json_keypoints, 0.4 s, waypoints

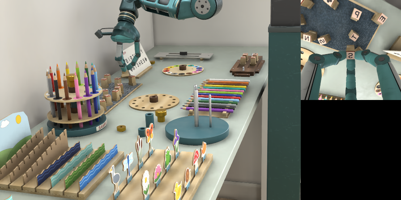R 426 30 83, 3 -2 -100, -19 -98 1, 10, tips 0 -18 151, 14 8 151, -4 3 151. Base. Camera -179 1640 515, 30 -90 -31, -95 -29 -6
{"arm": {"points": [421.6, 32.6, 203.1, 428.5, 45.2, 83.0, 422.9, 15.8, 83.4], "thumb": [0.0, -18.2, 151.4], "index": [14.2, 8.2, 151.5], "middle": [-4.4, 2.5, 150.5]}, "base": [0.0, 0.0, 0.000]}

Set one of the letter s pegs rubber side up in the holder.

{"arm": {"points": [362.7, -9.1, 198.4, 399.4, -7.2, 83.8, 402.6, -26.8, 86.2], "thumb": [0.0, -11.9, 148.6], "index": [5.2, 3.2, 146.5], "middle": [0.5, -0.4, 147.6]}}
